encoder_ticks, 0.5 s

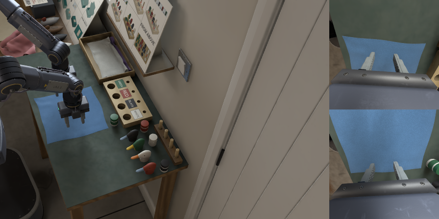R joints 1 25 1 111 -28 47 -63, 426 -234 47, 1 0 -100, 99 -14 1, 50. L joints -30 51 8 87 -27 57 -44, 448 -63 48, 1 0 -100, 99 -14 1, 50. Torso joints 446. Base. Camera 93 -1202 1362, 40 50 -76, 85 -52 11
2062,2337,2054,3305,1728,2580,1332,50,1702,2633,2134,3037,1739,2696,1545,50,446,0,0,2048

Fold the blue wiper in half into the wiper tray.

2064,2345,2051,3309,1724,2573,1336,50,1701,2639,2133,3040,1738,2686,1548,50,446,0,0,2048
